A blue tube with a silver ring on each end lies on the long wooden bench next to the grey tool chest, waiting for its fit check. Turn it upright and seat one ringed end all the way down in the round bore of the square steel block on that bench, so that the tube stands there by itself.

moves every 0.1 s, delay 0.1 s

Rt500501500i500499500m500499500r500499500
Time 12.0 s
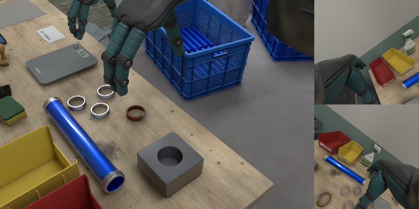C542 R458600435499600500421500439096t515488623i521606624m504606625r487607622e514540533 L493564343500600500579500561096t515512623i521394624m504394625r487393622e589560335

R499501496t500512501i500488501m500488500r500488500 L503498498
R498502489t500512501i500486501 L508496496
R495506480499500501500t500513501i500487500m500488500r500489500 L516492493
R493511472499500502500t500506500i500495500m500495500 L523488489
R493518465498500503500t500505500i500497500m500495500r500495500 L530485486
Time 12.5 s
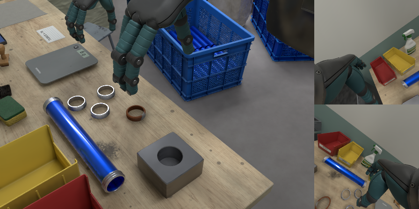C542 R457601429499600499421499439074t515502625i521590625m504593625r488593622e512537529 L497562341500600500579500561096t515512623i521394624m504394625r487393622e591560333

R493524460496500504500t500504500i500497500m500499500r500496500 L536482483
R494530460495500505500t500511500i500493500m500497500e481504464 L540481481
R494534461495500505500t499500500i500501500e475518469 L540480481
R494538464496500505500t500497500i500502500e475523471 L536482483
R493540467496499505500e476528472 L531484486e527489490
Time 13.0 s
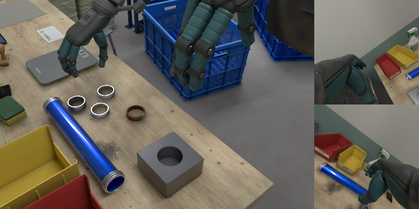C542 R453616409491599493421489439064t515509625i521586625m504589625r488589622e503537510 L516552332500600500579500561096t515512623i521394624m504394625r487393622e604559324

R494543471496499504500i500501500e478531475 L524488489e525488493
R494545475496500503500e481530474 L517492492e517492495
R493543481 L509496496
R493538486499500502500
R496529491
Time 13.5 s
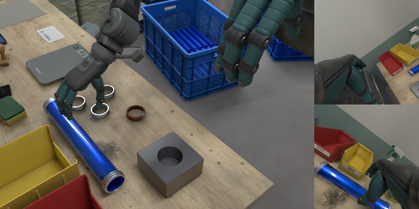C542 R449638396486598489422482440068t515505625i521588625m504588625r488589622e493551496 L525548327500600500579500561096t515512623i521394624m504394625r487393622e614555320

R497520496
R498511499
R499505499
R500502500
hold
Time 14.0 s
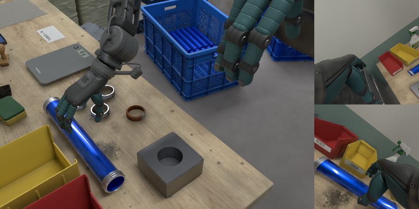C542 R448646394485598488423481439068t515505625i521588625m504588625r488589622e490557491 L525548327500600500579500561096t515512623i521394624m504394625r487393622e614555321

hold
R500500500
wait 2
R498505499
R497511497
R496518496
R495522496
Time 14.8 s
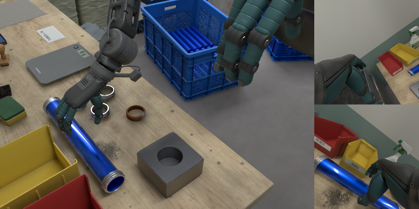C542 R447648393485598489423481439068t515505625i521588625m504588625r488589622e490558490 L525548327500600500579500561096t515512623i521394624m504394625r487393622e614555321

R495523497e498509486
R497520497e501501482
R498514498e502497484
R498510499e502497488
R498505500
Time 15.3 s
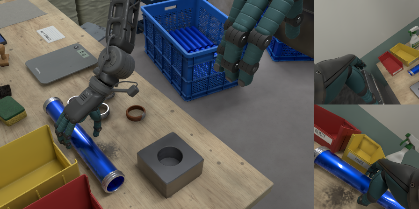C542 R445658391485598488423481439068t515505625i521588625m504588625r488589622e489561483 L525548327500600500579500561096t515512623i521394624m504394625r487393622e614555321

hold
hold
Rt500504500i500495500m500495500r500495500
hold
Rt500504500i500495500m500495500r500495500
Rt500504500i500495500m500495500r500495500
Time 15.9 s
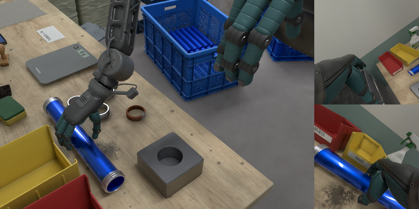C542 R445659391485598488423481440062t515508625i521584625m504585625r488585622e489561481 L525548327500600500579500561096t515512623i521394624m504394625r487393622e614555321

Rt500504500i500495500m500495500r500495500
Rt500504500i500495500m500495500r500495500
Rt500504500i500495500m500495500r500495500
Rt500504500i500495500m500495500r500495500
Rt500499500i500499500m500498500r500495500
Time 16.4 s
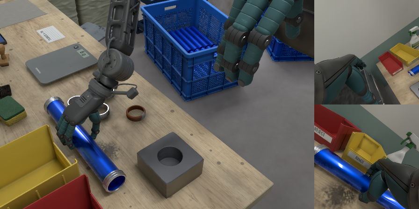C542 R445659391485598488423481440049t515513625i521577625m504577625r488578622e489561481 L525548327500600500579500561096t515512623i521394624m504394625r487393622e614555321

Rt500508499i500496499r500496500
Rt501518498i500492499m500497499r500498499
Rt502526495i500489498m500494498r500497499
Rt501524496
R501495500t501525495i499486497m500492498
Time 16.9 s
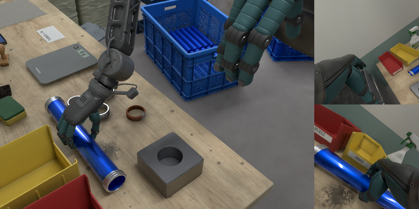C542 R445659391485598488423481439046t515515624i521575625m504576625r487575622e489561481 L525548327500600500579500561096t515512623i521394624m504394625r487393622e614555321

R501488500499500499500
R503480499498500498500e502490510
R504474498497500496500e501492515
R510467496496499495500e503487516
R515461494494498493500e507479514
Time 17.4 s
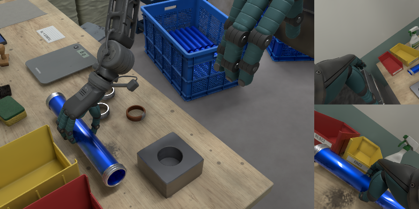C542 R446653391488598486422482440045t516515625i520575625m504575625r487575622e490558485 L525548327500600500579500561096t515512623i521394624m504394625r487393622e614555321

R521457491493497491500e509476514
R526456489492497490500e507484518
R530456487491497489500e506488518
R532460486490497488500e506488514
R534461485490497487500
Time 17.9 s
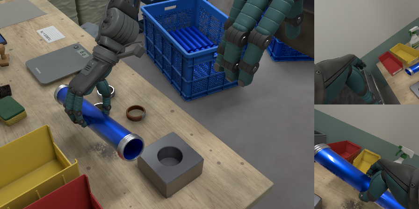C542 R458631386504596473422486438045t516515625i520575625m504575625r487575622e493549494 L525548327500600500579500561096t515512623i521394624m504394625r487393622e614555321

R536463485490496487500
R537465485489496486500
R537468485488496486500
R536471485488496486500t500525495
R536474486488496485500
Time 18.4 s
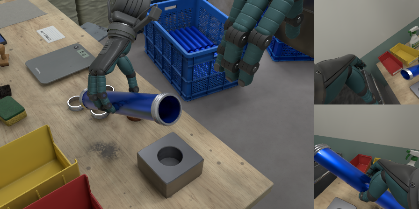C542 R478612377528585456424492436045t516515625i520575625m504575625r487575622e496545499 L525548327500600500579500561096t515512623i521394624m504394625r487393622e614555321

R534478487489496485500
R533482488489496485500
R530485488488496485500
R529489489488496485500
R528494490488496485500
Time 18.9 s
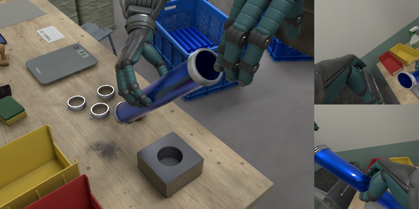C542 R496601369552564443427497431045t515515625i520575625m504575625r487575622e494549501 L525548327500600500579500561096t515512623i521394624m504394625r487393622e614555320

R525498492488496486500
R517500494491497490500
R509501497495498494500
R506501498497499496500
R506503499497499496500e498508499
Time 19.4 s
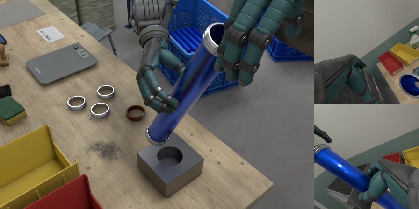C542 R508599365566542437431499427045t515515624i520575625m504575625r487575622e490560501 L525548327500600500579500561096t515512623i521394624m504394625r487393622e614555321

R507502499497499496500e499506498
R503502499498500497500
R502501499499500498500
hold
hold
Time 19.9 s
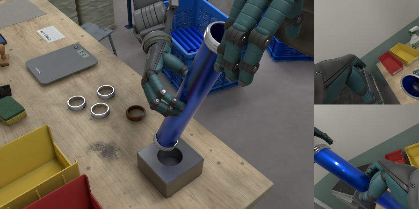C542 R510600365569535436432500427045t515515624i520575625m504575625r487575622e489563501 L525548327500600500579500561096t515512623i521394624m504394625r487393622e614555321

hold
R499501500498501500500
R500503500496500499500e501498497
R502505500496499498500e500498497
R503505501497499498500e500498497
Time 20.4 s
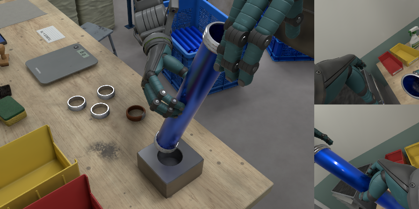C542 R510600364568533435431498427045t515515624i520575625m504575625r487575622e489564500 L525548327500600500579500561096t515512623i521394624m504394625r487393622e614555321

R501506501498500498500e500498497
R500507500e501495494
R500509499e501494493
R500509499e501495493
R500509500e501495494
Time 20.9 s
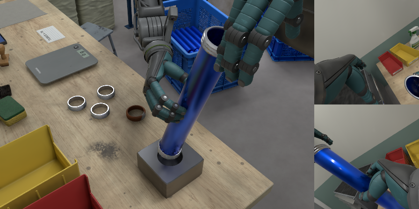C542 R511604364569529434432497427045t515515624i520575625m504575625r487575622e489562498 L525548327500600500579500561096t515512623i521394624m504394625r487393622e614555321

R501507500e501495494
R502505498e501494492
R503502496e502492491
R504501495
R505500496
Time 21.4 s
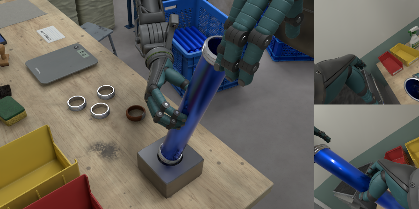C542 R511607364569529434432498427045t515515624i520575625m504575625r487575622e490559494 L525548327500600500579500561096t515512623i521394624m504394625r487393622e614555320

R502501499498500498500e500500497
R498500502497500497500e499503500
R494500504496500496500e498506504
R493499506496500495500e499505504
R492501507495500494500e499504504
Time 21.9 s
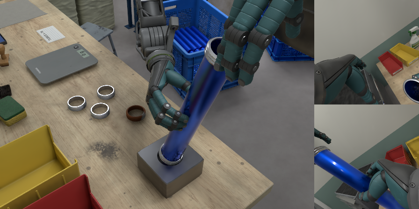C542 R512607363570524433432497427045t514515624i520575625m504575625r487575622e490559493 L525548327500600500579500561096t515512623i521394624m504394625r487393622e614555321

R491500508495500494500e499504504
R490502508495500494500e499502503
R490502509495500494500e500501501
R491503509495500495500e499505503
R491503508495500495500e498508505
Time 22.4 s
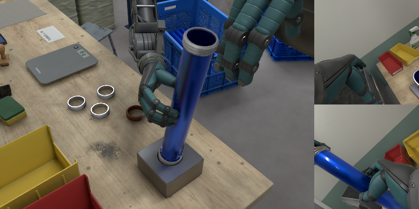C542 R507608368572511432431498427045t514515624i520575625m504575625r487575622e489560495 L525548327500600500579500561096t515512623i521394624m504394625r487393622e614555320

R491504507496500495500e499505501
R492506507497500496500e499503500
R493508506497500497500e499503498
R495510504
R498512502
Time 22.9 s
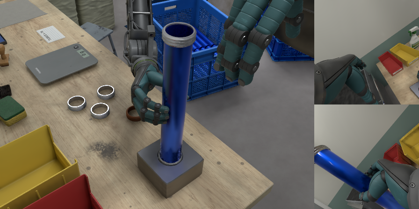C542 R503610372573501431431498427045t514515624i520575625m504575625r487575622e489563496 L525548327500600500579500561096t515512623i521394624m504394625r487393622e614555321

R499512501e500499491
R499512501e500498489
R499510500e500498490
R500509500e500499491
R500507500e501497491
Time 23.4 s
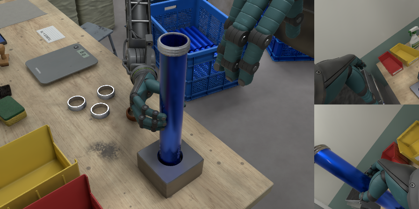C542 R502616372573500431431497427045t514515624i520575625m504575625r487575622e488563492 L525548327500600500579500561096t515512623i521394624m504394625r487393622e614555321

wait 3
R500501500t501520496i501489498m500494499r500497500
Rt500508499i500496499m500498499r500499500
Rt500499500i500501500m500501500r500501500
Rt500497500i499503500m500503500r500503500
Rt500496500i500505500m500505500r500505500
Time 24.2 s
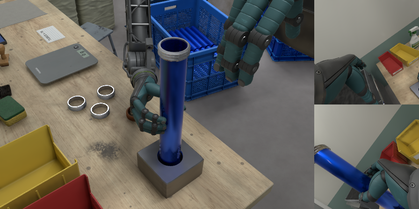C542 R502618372573500431431497427047t515514624i521576625m504576625r487576622e488563489 L525548327500600500579500561096t515512623i521394624m504394625r487393622e614555321

Rt500490500i500513500m500512500r500512500
Rt500493500i500510500
hold
Ri501501500
R495499504
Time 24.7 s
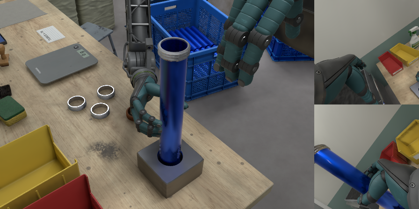C542 R502618372573500431431498427068t515505625i520588625m504588625r487588622e488563489 L525548327500600500579500561096t515512623i521394624m504394625r487393622e614555321

R489499510t500501500
R481499518t500501500
R475498524
R468495529
R464492532
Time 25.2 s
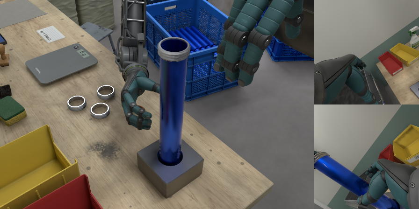C542 R495618379573500431431497428068t515505624i521588625m504588625r487588622e489562495 L525548327500600500579500561096t515512623i521394624m504394625r487393622e614555321

R466489530
R472487526
R481488518
R488490511
R494494505
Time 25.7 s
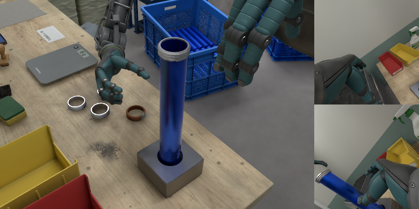C542 R480612393573500431431498427068t515505624i521588625m504588625r487588622e491558505 L525548327500600500579500561096t515512623i521394624m504394625r487393622e614555321

hold
hold
hold
hold
hold
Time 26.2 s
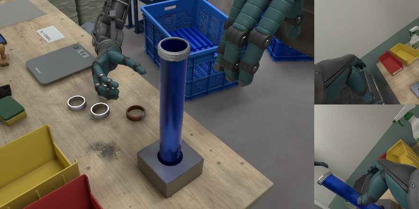C542 R478611395573500431431497427068t515505624i521588625m504588625r487588622e492557506 L525548327500600500579500561096t515512623i521394624m504394625r487393622e614555321

hold
hold
hold
hold
hold
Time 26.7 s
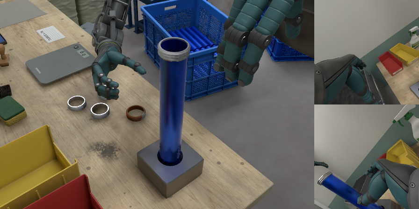C542 R478611395573500431431497427068t515505624i521588625m504588625r487588622e492557506 L525548327500600500579500561096t515512623i521394624m504394625r487393622e614555321

hold
hold
hold
hold
hold
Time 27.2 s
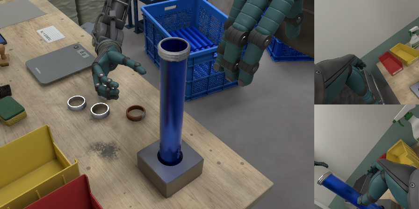C542 R478611395573500431431497427068t515505624i521588625m504588625r487588622e492557506 L525548327500600500579500561096t515512623i521394624m504394625r487393622e614555321

hold
hold
hold
hold
hold
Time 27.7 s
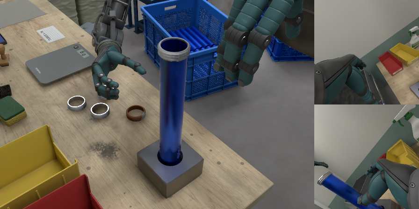C542 R478611395573500431431497427068t515505624i521588625m504588625r487588622e492557506 L525548327500600500579500561096t515512623i521394624m504394625r487393622e614555321

done
